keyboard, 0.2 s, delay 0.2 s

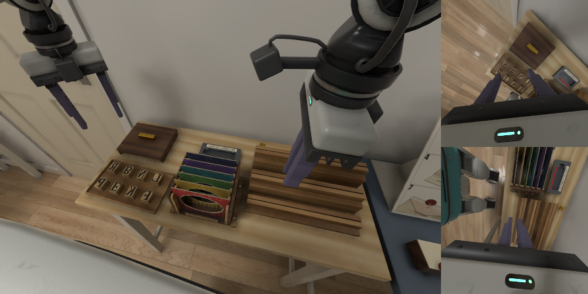R 125 276 174, -1 100 1, 22 -1 97, 14. L -309 312 370, -1 100 -1, 84 1 54, 75. Base. Camera 520, 0 76 65, 100 0 0

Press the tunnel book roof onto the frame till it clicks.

R> d24 r1 s2 L> d7 f22 w15 q9 x16
